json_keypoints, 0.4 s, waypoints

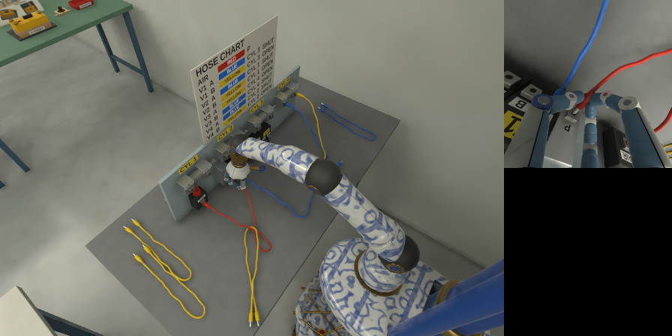R 662 24 67, 12 0 -99, -14 99 -1, 7, tips 0 -15 144, 8 7 142, -4 7 142. Base. Camera 191 523 1042, 38 -48 -79, -79 -62 0
{"arm": {"points": [647.4, 23.9, 185.9, 663.7, 11.1, 67.0, 659.9, 37.7, 66.6], "thumb": [0.0, -15.2, 143.7], "index": [8.1, 7.1, 142.2], "middle": [-3.9, 7.5, 141.8]}, "base": [0.0, 0.0, 0.000]}

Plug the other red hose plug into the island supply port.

{"arm": {"points": [656.3, 25.8, 180.6, 671.8, 16.7, 61.5, 668.8, 36.4, 61.3], "thumb": [0.0, -3.5, 138.2], "index": [-1.8, -0.9, 135.2], "middle": [3.7, -2.3, 134.7]}}
